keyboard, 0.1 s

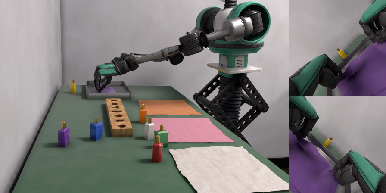R -258 328 1625, -35 93 -11, -85 -37 -38, 0, tips 16 34 123, 21 48 125, 5 46 125, -13 47 122, -28 49 109. L -229 324 1446, -38 92 -4, 92 38 -4, 0, tips 16 -35 123, 21 -47 125, 4 -46 125, -12 -47 121, -28 -49 109. Base. Camera 370, 1 24 97, 100 -5 0

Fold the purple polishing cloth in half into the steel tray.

R> a3 f2 s1 L> a3 f2 s1
